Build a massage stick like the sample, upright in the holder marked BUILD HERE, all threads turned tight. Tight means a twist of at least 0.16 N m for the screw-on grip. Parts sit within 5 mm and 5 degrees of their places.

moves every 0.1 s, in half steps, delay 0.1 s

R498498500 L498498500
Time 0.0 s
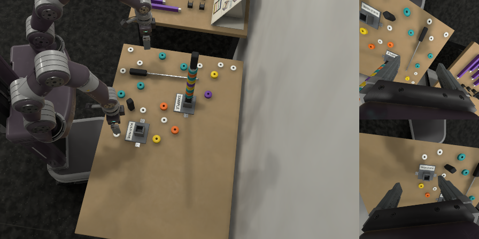C567 R444824381501600500485500599094e415704372 L472809477500600500485500599094e417711467

B501500495
B505499481
B509498463
B512497448
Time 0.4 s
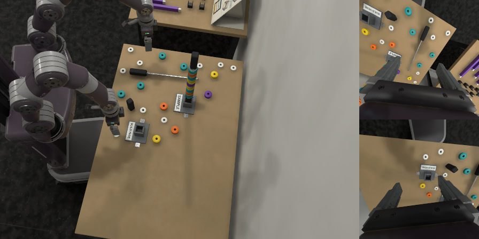C567 R444824378501600500489500599094e415704371 L476809473501600500489500599094e420711465

B513496441
B514496440
B513496446
B510497459
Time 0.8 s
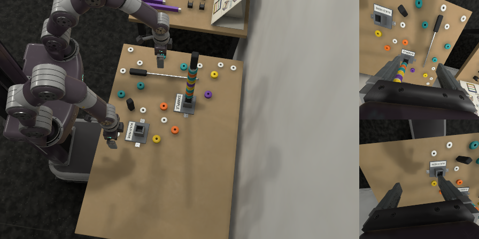C567 R444824362500600500507500600094e413704362 L492809450500600500507500600094e434711453

B505498476
R496498502 B502500488
B503500484
B508500468
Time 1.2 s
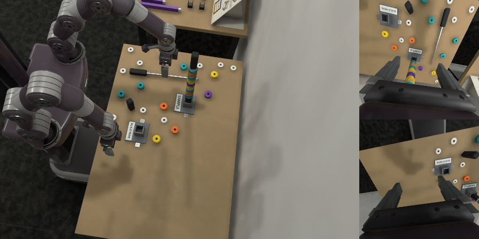C567 R442824356501600500514500599094e412704357 L497809441500600500514500599094e441711446

B512500452
B514500442
B514500440
B513500444
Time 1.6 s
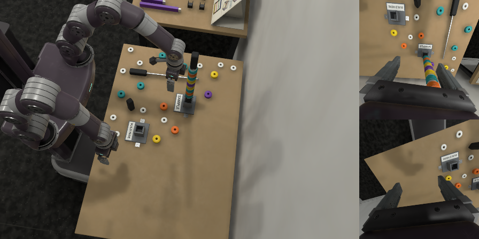C567 R440824345500600500529500596094e410704351 L506809420500600500529500596094e450711436

B511500454
B507500470
hold
hold
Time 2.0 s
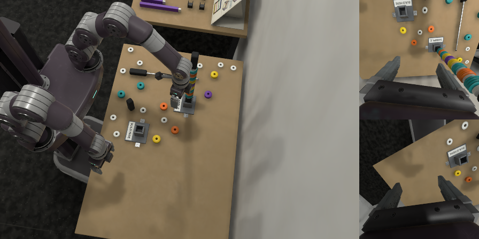C567 R436824336501600500540500592094e406704345 L511809403500600500540500592094e458711424

B500500500
R498504502 L498504502
R500518498e502520498 L500518498e502520498
R500534498e500536500 L500534498e500536500
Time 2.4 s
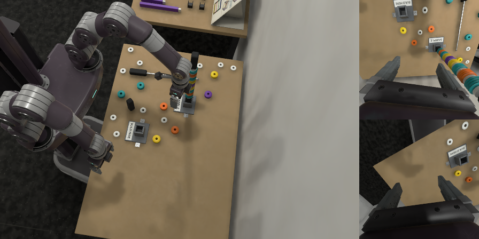C567 R435825337501600500540500592094e406704345 L510810404500600500540500592094e458711424

R498544500e502546500 L498544500e502546500
R498548502e506546498 L498548502e504546498
R498548502e506546498 L496548502e504546498
R498542502e502544498 L498542500e502544500
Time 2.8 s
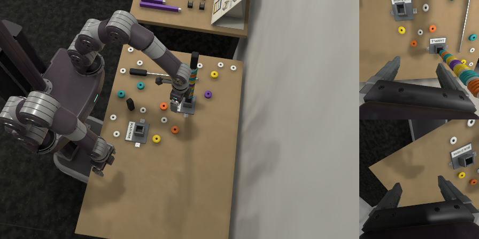C567 R436834336501600500540500592094e407713345 L510819404500600500540500592094e459720423

R498540500e500542500 L498538500e500542500
R498532500e494538502 L498532500e498538500
R498518500e488526503 L498518502e496528502
Re492510502
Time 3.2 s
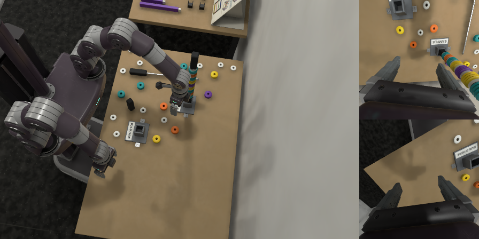C567 R436843337500600500540500592094e407722345 L510828404500600500540500592094e459729423

hold
hold
hold
R498500500500500500466 L498500500500500500466
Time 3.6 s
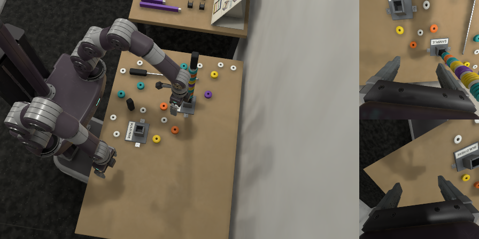C567 R436843336501600500540500592094e406723345 L510828404500600500540500592094e458730424

R499502490 L498506500498494500500
R499504476 L498516502496488500500
R500508456 L498530504496480498500
R502514436 L498542508494474498500
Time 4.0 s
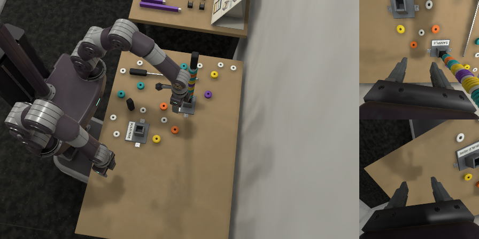C567 R436844334500600500540500592060e407724344 L510830404500600498536501593060e459731424

R502518418 L495548510492468498500
R503520406 L493548512492466496500
R501522402 L493546514492466496500
R501522402 L493544518492466496500
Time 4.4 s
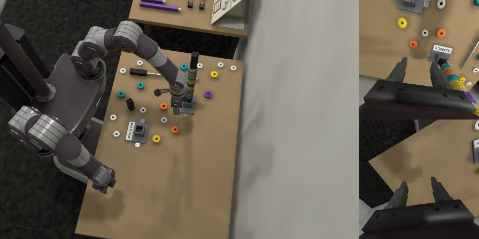C567 R437849314500600501540499592060e410728333 L510842406504600493510506599060e462734425

R501518412 L493544520494464496500
R500516426 L491542522496464498500
R501512446 L489540523496464498500
R502506466 L488538527496464496500
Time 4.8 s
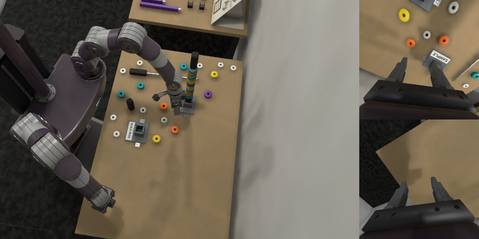C567 R437853296500600501540499592060e411734321 L508852410508599491483511598060e465737426

R501500486 L488536529498464496500
R498498498 L488534531498464496500
R498498500 L488532531498466496500
L488528533498466498500
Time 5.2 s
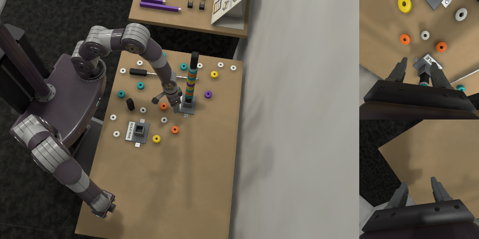C567 R437853293500600500540500592060e411736318 L506860416513599491457513589060e468741428

L486526535500464498500
L486526539502464498500
L486524541502464498500
L484522543502464498500
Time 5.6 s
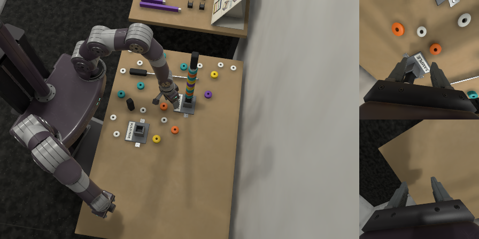C567 R437853293500600500540500592060e411736318 L504866424516599496435514575060e471744431

L482520545504464498500
L479520547506464500500
L477520549506466502500
L477518549506466500500
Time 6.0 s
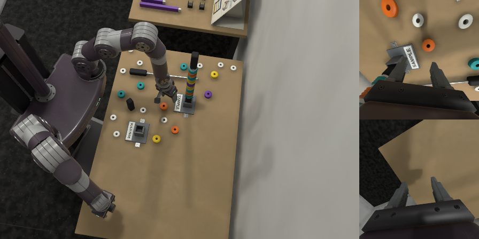C567 R437853293500600500540500592060e411736318 L501871434516599503417512554060e476746434

L475514549506464500500
L471514549506464502500
L471512547508464504500
L470512544508466506500
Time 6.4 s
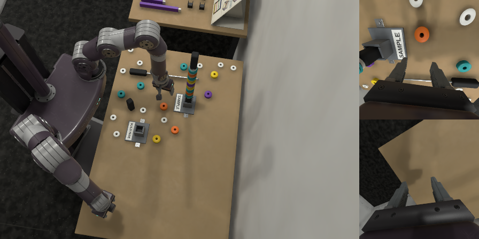C567 R437853293500600500540500592060e411736318 L496874445513599511405509531060e478749438

L470510542506466506500
L470508542506464504500
L468508540506464504500
L468508538506466504500
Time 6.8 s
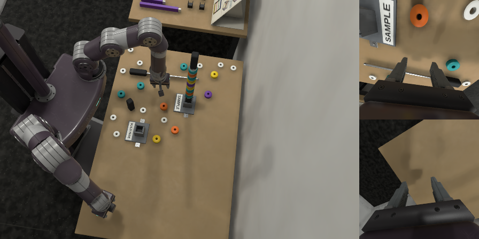C567 R437853293500600500540500592060e411736318 L489877454505598517400504504060e480751443

L470506536506466506500
L470504536506464506500
L470502534508464504500
L470502532508466504500
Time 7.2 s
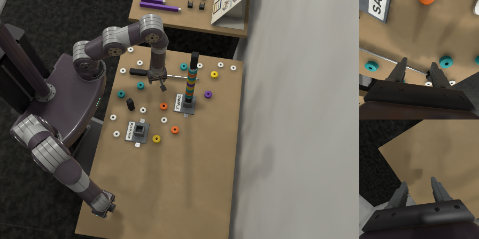C567 R437853293500600500540500592060e411736318 L483878462496598521403500477060e481753449

L470500530508466504500
L470500528508466504500
L472498529506464504500
L473496527506464504500
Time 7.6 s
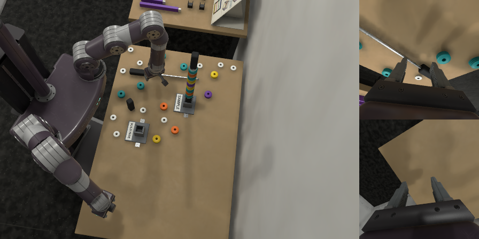C567 R437853293500600500540500592060e412736318 L478878468487596524410499456060e481754454

L473496525508466504500
L475496523508466504500
L479494521508466504500
L479494519506464504500
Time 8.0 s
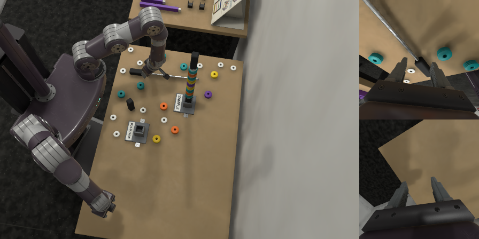C567 R437853293500600500540500592060e412736318 L472878474477594524428499431060e480754459

L479494517506464504500
L481492515506464504500
L483492511506466504500
L481494509504466504500
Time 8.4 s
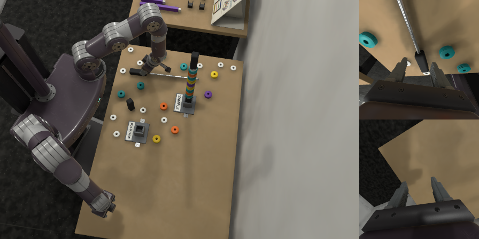C567 R437853293500600500540500592060e412736318 L468876478468593520450501414060e479755463

L482496505502464504500
L486496501502464504500
L488500499500466504500
L488504497500470502500
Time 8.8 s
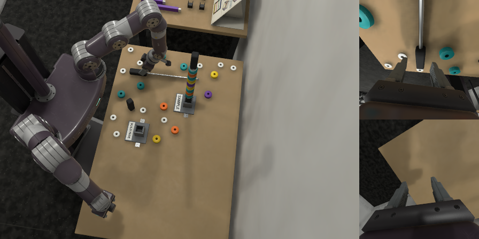C567 R437853293500600500540500592060e412736318 L465876479461591512472501404060e478755468

L490508497500478502500
L492510498500486502500
L496508498
L500502500500498500500
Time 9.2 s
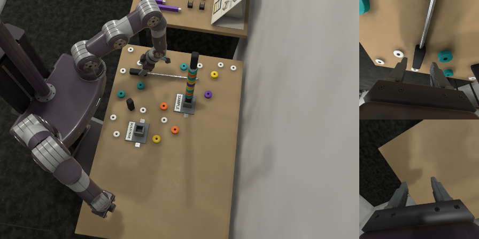C567 R437853293500600499540500592060e412736318 L463878478458590505489500401060e478757471

hold
L498498500
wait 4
L498498500
R496498500 L496496500
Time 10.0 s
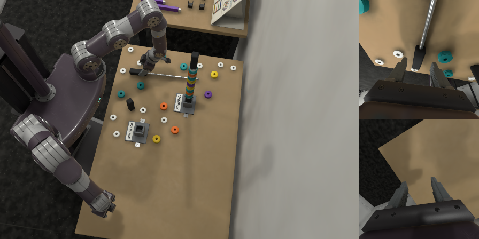C567 R437853293500600499540500592060e412736318 L463878478458590504490500401060e478758471

hold
R498498500
hold
hold
L500506500
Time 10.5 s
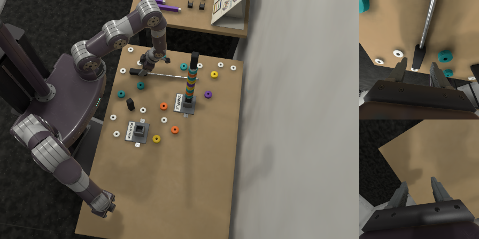C567 R437853293500600499540500592060e411736318 L463878478458590504490500401060e478758471

L500514502
L500526502500502498500
L498538502
L498536502
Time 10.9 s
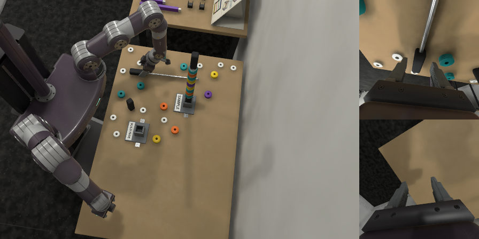C567 R437853293500600499540500592060e411736318 L463883478458591505489500401060e479761472

L498528500500500500500
L500516500
hold
hold
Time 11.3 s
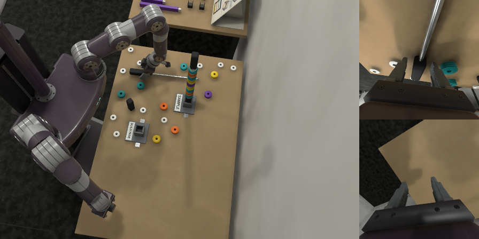C567 R437853293500600499540500592060e411736318 L463888479458591505489500401060e481767473

L498498500500500500460
L498498500500500500460
L498498500500500500463
hold
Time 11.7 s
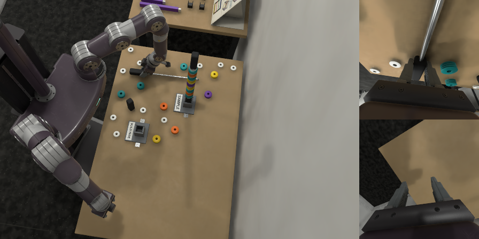C567 R437853293500600500540500592060e411736318 L464888479458591505489500401029e481767473

hold
hold
L498486500500498498500
L500470500502496496500
L502458498509490490500
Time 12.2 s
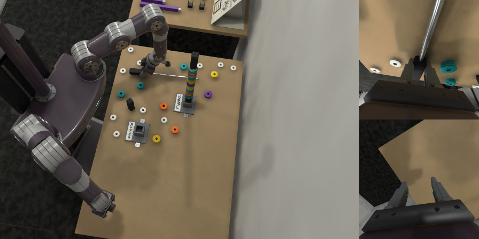C567 R437853293500600499540500592060e411736318 L464887479458591505489500401030e481766473

L504450498515484485500
L506452498519480483500
L508460498519478481500
L508466498519478481500
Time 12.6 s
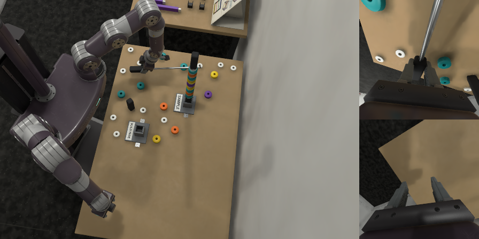C567 R437853293500600499540500592060e411736318 L465878478467594510501511401030e477755470

L506470496519478481500
L507472490519478481500
L509472482519478479500
L508474472519478479500e491478451
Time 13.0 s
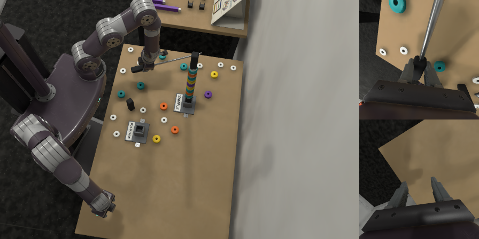C567 R437853294500600499540500592060e411736318 L467871477481596520523524406030e473747464

L508476464519478479500e497482444
Re500500498 L511478455519478477500e492486431
L511478447519478475500
L509478438517478477500
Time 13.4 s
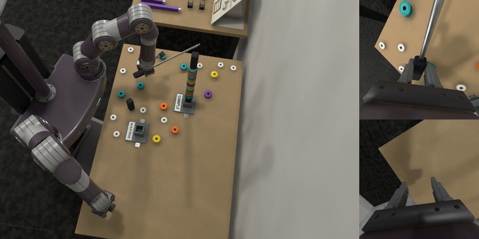C567 R437853293500600499540500592060e411736318 L470866468493595532542532415030e471743452

L510478430517478477500
L512480421517478477500
L515482413517480477500
L515484409517480475500
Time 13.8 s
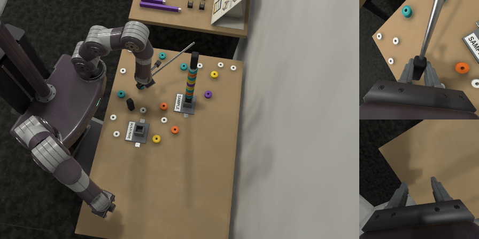C567 R437853293500600499540500592060e411736318 L473861452504590544561533428030e468741430

L515484409517480475500
L515482409517480477500
L517482411517480477500
L517484413517480477500
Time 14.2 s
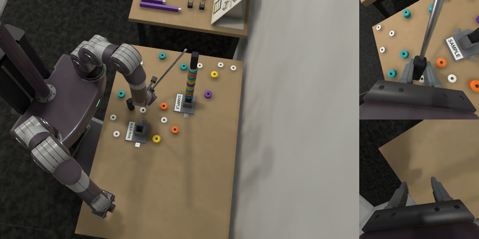C567 R437853293500600499540500592060e411736318 L477858431513581557577529443030e461743407

L517484417519480477500
L516484421519480477500
L518484425519480477500
L520484431519482477500
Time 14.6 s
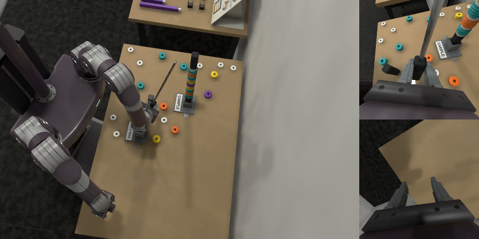C567 R437853293500600499540500592060e411736318 L480854413517569571589521459030e455749392

L520486435519482477500
L517488437519480477500
L515490439519480477500
L507498446519482479500
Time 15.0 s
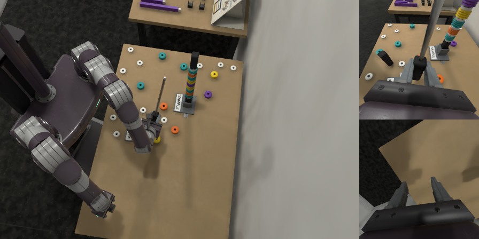C567 R437853293500600499540500592060e411736318 L484851398516554583596509475030e453761382

L496506456517486483500
L489512475511490489500
L486514491
L488512501502498498500
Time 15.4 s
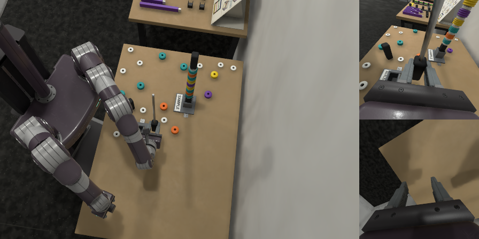C567 R437853293500600500540500592060e411736318 L483853389514543589599501485030e452775375

L492506502
hold
hold
hold
hold
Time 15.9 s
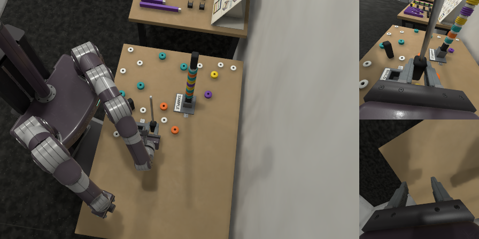C567 R437853293500600500540500592060e411736318 L482854389514542590599500485030e452777374

hold
hold
hold
L500498504
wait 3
L492498504
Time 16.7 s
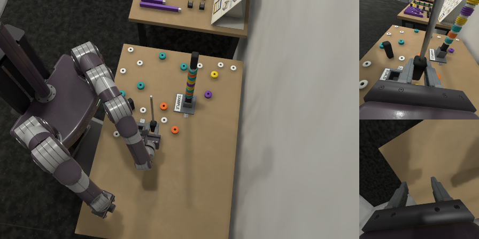C567 R437853293500600500540500592060e411736318 L482854389513542590599500485030e452777374

L482498505
L470496506
L460496508
L451498509500498500500
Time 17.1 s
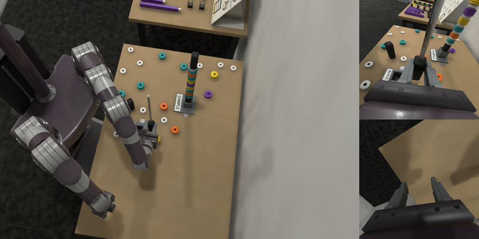C567 R437853293500600500540500592060e411736318 L479854390514542590599500485030e450775374

L447498511
L447500511
L453506509
L470510506
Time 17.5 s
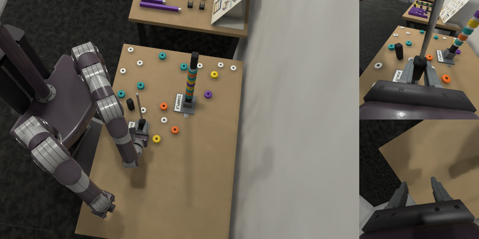C567 R437853293500600500540500592060e411736318 L468855392514542590599500485030e444772372

L486514503
L494512502
L498510502
L498510502
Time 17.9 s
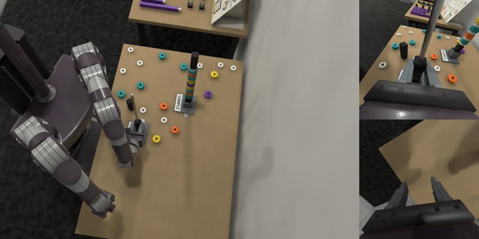C567 R437853293500600500540500592060e411736318 L464857392513542590599500486030e442774371

L498510502
L498510502
L500510504
L498510504
